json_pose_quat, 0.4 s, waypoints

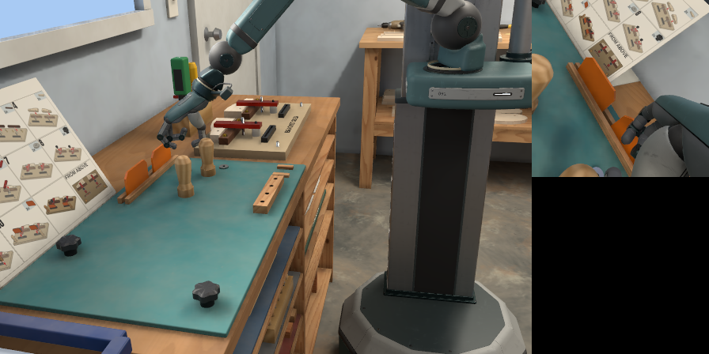R 333 -637 870, 1 1 -100, 38 -92 0, 20, tips 17 22 106, 17 71 108, 6 43 74. Base. Camera 1412 -163 1284, -89 -23 -39, -23 97 -3
{"arm": {"position": [0.333, -0.637, 0.870], "rotation": [0.003, -0.981, -0.195, -0.004], "gripper": 0.020, "thumb": [0.017, 0.022, 0.106], "index": [0.017, 0.071, 0.108], "middle": [0.006, 0.043, 0.074]}, "base": [0.000, 0.000, 0.000]}

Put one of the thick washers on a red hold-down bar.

{"arm": {"position": [0.323, -0.639, 0.819], "rotation": [-0.001, -0.981, -0.194, 0.001], "thumb": [0.017, 0.023, 0.106], "index": [0.016, 0.071, 0.108]}}
